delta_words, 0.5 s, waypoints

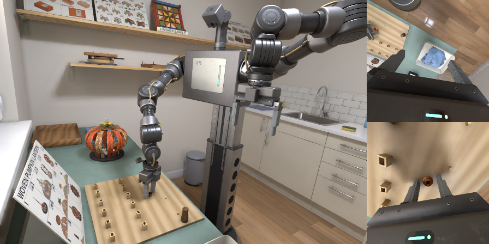R -116 571 848, 0 100 0, 45 0 89, 42. L 217 156 597, 0 100 0, 70 0 -71, 110. Base. Camera 598, 2 25 97, 100 -7 0

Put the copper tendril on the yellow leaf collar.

R down 1 tipaway 0 close 42 L right 0 tipaway 0 B500500500
